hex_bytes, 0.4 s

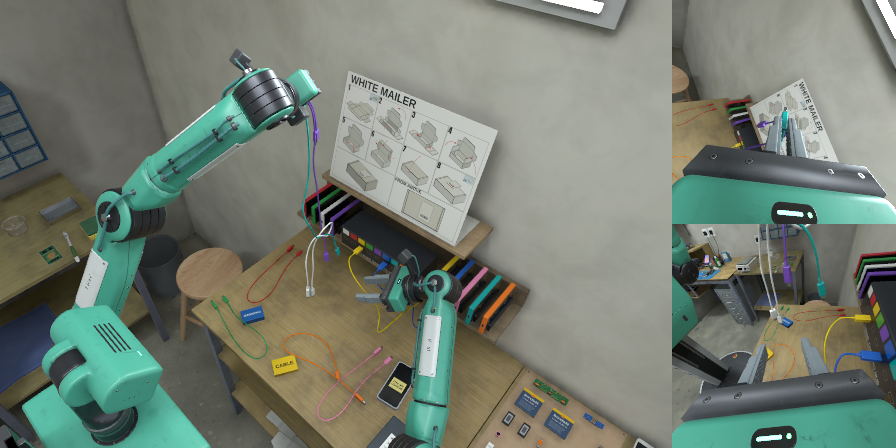R 68 934 741, -82 46 35, 40 0 92, 50. L -71 447 822, 20 47 86, 81 -57 12, 8. Base. Camera 1256, -1 69 72, 100 1 0

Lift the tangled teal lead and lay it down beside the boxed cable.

8197DF84E80080080073C800800800800800800FFF800800800
